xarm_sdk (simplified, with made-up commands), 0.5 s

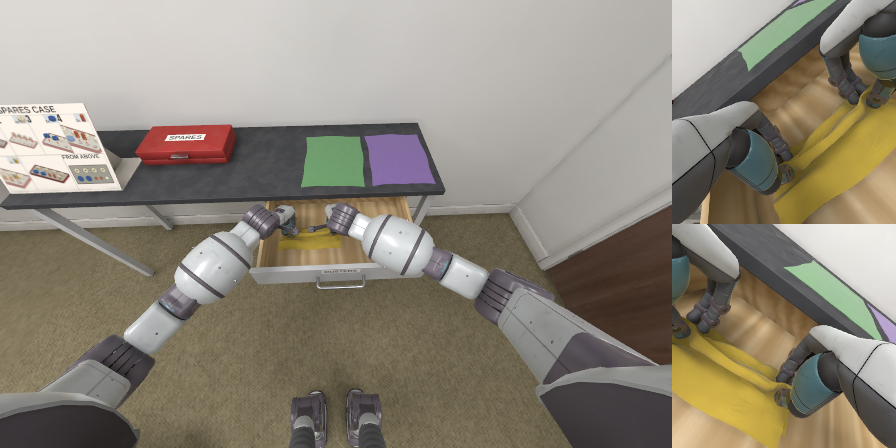R 663 -10 694, -1 0 -100, 100 8 -2, 8, tips 21 44 152, 30 72 154, 6 73 154. L 661 164 695, -1 0 -100, -99 16 1, 7, tips 22 -43 152, 30 -70 155, 5 -71 154. Base. Head -2 56. Camera 161 -2 1476, 56 -2 -83, -4 -100 0
right.set_servo_cartesian([663.0, -10.4, 693.7, -179.1, 0.1, 94.4])
right.set_gripper_position(59)
right.move_thumb(20.9, 44.2, 152.3)
right.move_index(29.7, 72.4, 154.4)
right.move_middle(6.1, 73.4, 153.8)
left.set_servo_cartesian([660.6, 164.2, 694.6, 179.3, -0.1, -99.0])
left.set_gripper_position(52)
left.move_thumb(22.1, -43.0, 152.3)
left.move_index(30.0, -70.1, 155.0)
left.move_middle(4.6, -71.3, 154.3)
base.move(0.0, 0.0, 0.0)
head.move(-2.1, 56.0)

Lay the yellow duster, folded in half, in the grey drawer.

right.set_servo_cartesian([670.5, -11.0, 693.3, -179.2, 0.1, 94.4])
right.set_gripper_position(350)
right.move_thumb(21.4, 22.9, 153.5)
right.move_index(29.7, 92.0, 154.5)
right.move_middle(6.2, 92.7, 154.7)
left.set_servo_cartesian([668.0, 164.7, 694.3, 179.4, -0.1, -99.0])
left.set_gripper_position(350)
left.move_thumb(21.1, -23.8, 153.0)
left.move_index(30.0, -92.9, 154.4)
left.move_middle(5.4, -91.7, 154.9)
base.move(0.2, 0.0, 0.0)
